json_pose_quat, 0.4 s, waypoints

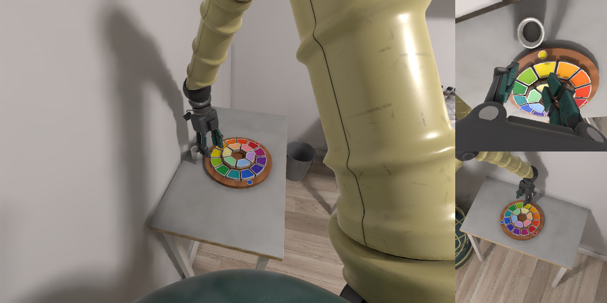R 678 -134 85, -16 -10 -98, 49 -87 0, 56. Base. Camera 128 -25 609, 68 -22 -70, -30 -95 0
{"arm": {"position": [0.678, -0.134, 0.085], "rotation": [0.026, 0.963, 0.251, -0.090], "gripper": 0.056}, "base": [0.000, 0.000, 0.000]}

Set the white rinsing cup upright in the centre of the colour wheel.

{"arm": {"position": [0.723, -0.085, 0.079], "rotation": [0.006, 0.969, 0.248, -0.009]}}
